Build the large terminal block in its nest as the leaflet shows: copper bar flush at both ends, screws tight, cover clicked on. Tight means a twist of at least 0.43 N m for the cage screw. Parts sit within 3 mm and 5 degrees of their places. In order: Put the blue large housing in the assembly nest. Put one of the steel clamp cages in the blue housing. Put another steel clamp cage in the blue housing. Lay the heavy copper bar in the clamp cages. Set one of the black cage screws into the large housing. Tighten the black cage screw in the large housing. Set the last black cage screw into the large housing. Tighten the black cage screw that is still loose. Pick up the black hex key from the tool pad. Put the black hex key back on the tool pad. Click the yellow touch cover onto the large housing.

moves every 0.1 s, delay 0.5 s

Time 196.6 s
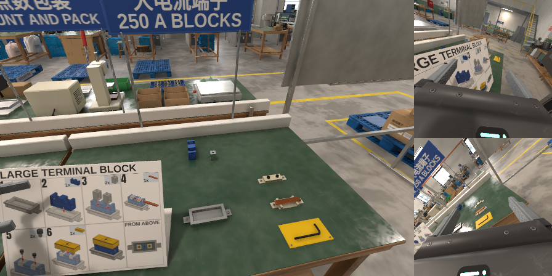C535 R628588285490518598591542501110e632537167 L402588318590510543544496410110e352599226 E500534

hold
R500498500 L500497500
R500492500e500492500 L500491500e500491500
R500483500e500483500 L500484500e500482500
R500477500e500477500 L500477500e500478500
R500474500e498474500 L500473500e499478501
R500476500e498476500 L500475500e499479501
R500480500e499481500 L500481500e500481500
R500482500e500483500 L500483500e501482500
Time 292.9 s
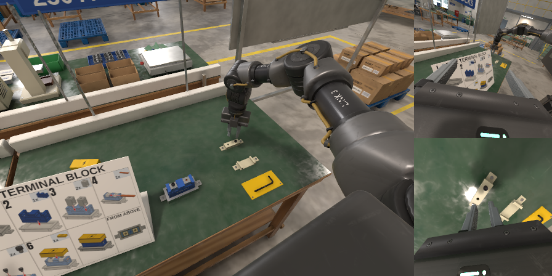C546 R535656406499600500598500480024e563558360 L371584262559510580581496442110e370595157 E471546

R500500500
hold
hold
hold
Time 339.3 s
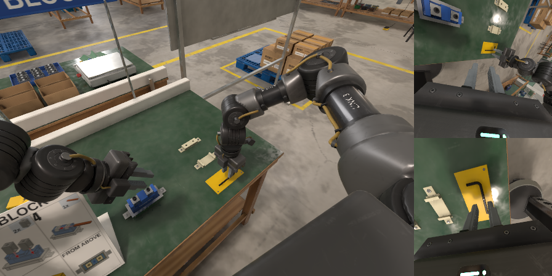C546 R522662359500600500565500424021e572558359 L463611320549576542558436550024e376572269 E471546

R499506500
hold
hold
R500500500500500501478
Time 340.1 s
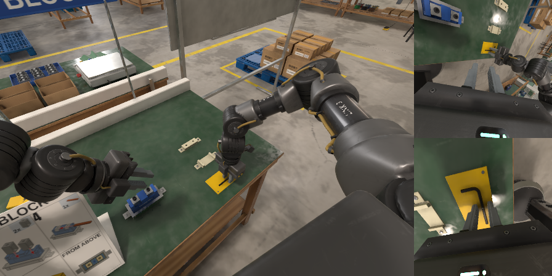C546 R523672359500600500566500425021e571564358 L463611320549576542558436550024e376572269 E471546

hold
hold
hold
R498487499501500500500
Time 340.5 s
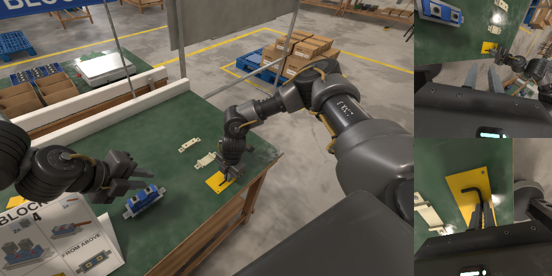C546 R523671359499600500566500425006e572564358 L463611320549576542558436550024e376572269 E471546

R494475498502496501500
R484473496508478506500
R476479494514460512500
R470482493517452515500
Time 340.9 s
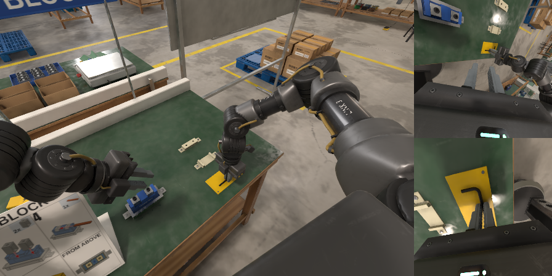C546 R523672359499600500566500425006e571563358 L463611320549576542558436550024e376572269 E471546

R466482492518449517500e527500494
R465483490518448517500
R464482488518447517500
R465482487518448517500
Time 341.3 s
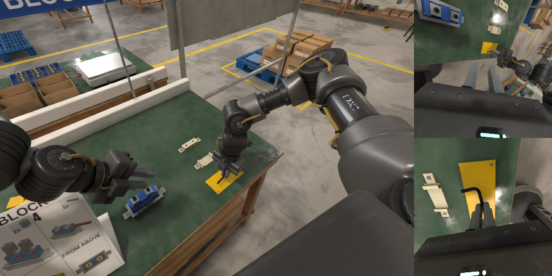C546 R517662357489599510585514449006e575558358 L464611320549576542558436550024e376572269 E471546

R466482487518449517500e515508494
R467482486518449517500e505504498
R467481484518447518500e494501502
R469482483517448517500e483497506
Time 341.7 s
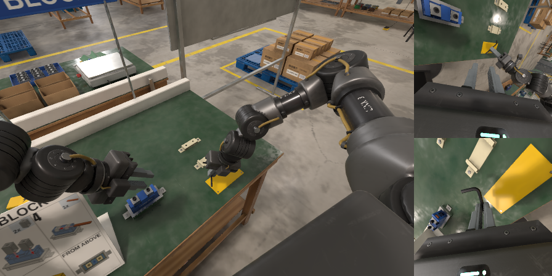C546 R504655354460591515591537518006e583559356 L463611320549576542558436550024e375572269 E471546

R470483483518449516500e472494509 L500501501
R471484484518450516500e461490511 L502508506
R474485485516453515500 L504518511
R481488489512463512500 L506527517
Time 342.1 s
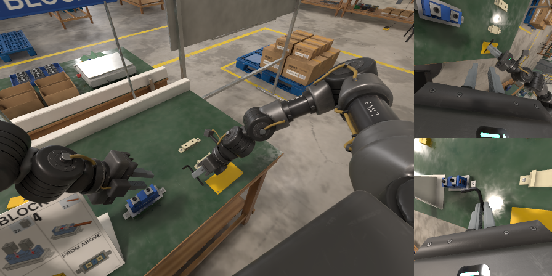C546 R488647347433574491529537588006e587562354 L463611320548577542558436550024e375572269 E471546

R488493492508475508500 L507531521499500500500
R495496496505487504500 L507526518
R499498499 L506518512
L503508505
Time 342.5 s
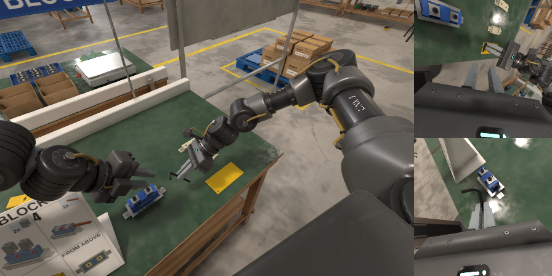C546 R476639340436565459454511588006e573558359 L464615323548577542558436550024e377575269 E471546

hold
hold
hold
hold
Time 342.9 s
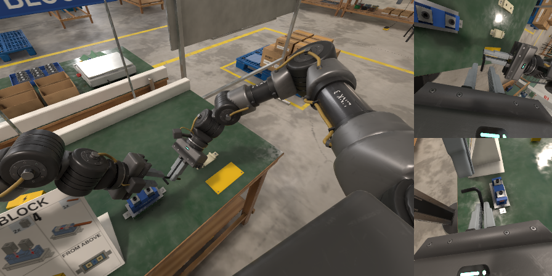C546 R472637338442564450434500575006e565555359 L467626330549577541558436551024e382583270 E471546

L505507504
L510513508
L511515509
L509513508
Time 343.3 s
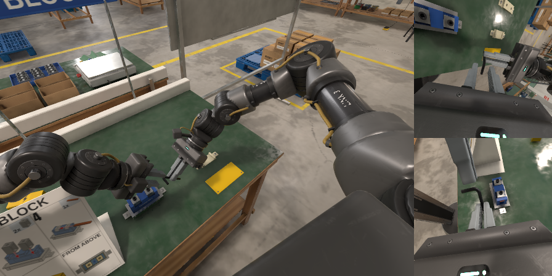C546 R472637338442564450434500576006e565555360 L467626331548577542558436551024e383584271 E471546

L505508505
hold
hold
L500499499500500500476
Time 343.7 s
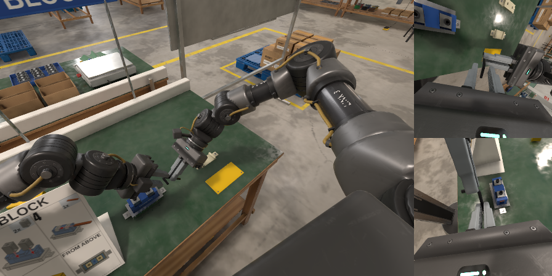C546 R472637338442564450435500576006e565555360 L470630333549577541558436551024e385586272 E471546

hold
hold
hold
hold
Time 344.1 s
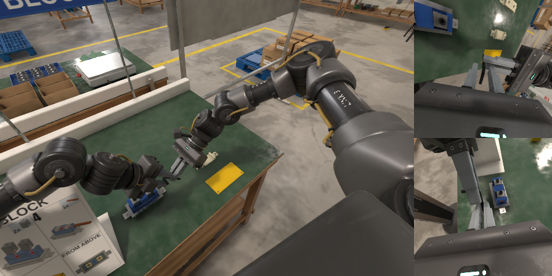C546 R472637338442564450435500576006e565555360 L472633335548577541558436551024e387588273 E471546

hold
hold
hold
R500500499500500500516
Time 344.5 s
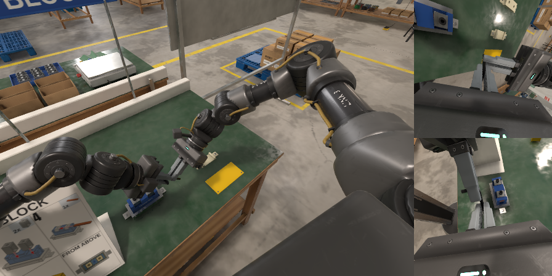C546 R472637338442564450435500576006e565555359 L472633334548577541558436551005e387588273 E471546

hold
hold
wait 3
R505494505
R510488510 L499500499500501501500
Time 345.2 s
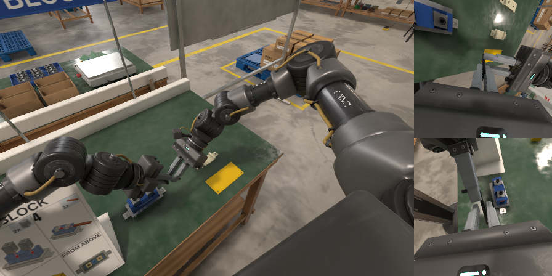C546 R472637338442564450435500576022e565555360 L472633334548577541558436551005e387588273 E471546

R515483513 L492500498499503505500
R518481515 L484499496496506511500
R515484513 L474499492493510517500e501459517
R510489510 L466499490491513522500e502439521
R505494505 L463498490489515523500e509431522
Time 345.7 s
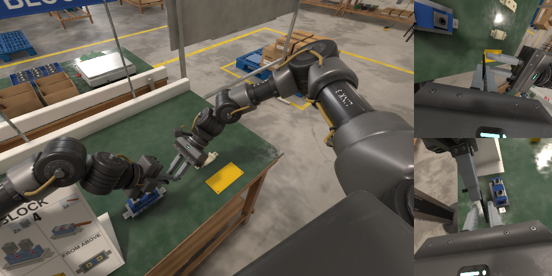C546 R474635340442564450435500576022e568553359 L472633334548577541559437550005e387588273 E471546

L462497489487516523500e516430519
L461496489487516522500e523435517
L465497490487514519500e527446514
L474501493490510514500e523464510
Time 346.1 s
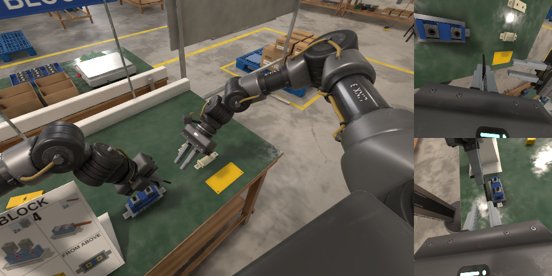C546 R481628345442564450435500576022e573548358 L461633331534590528578457545005e387571279 E471546

L485505496494506508500e514486506
L493505498e507496503
Le502499501
hold
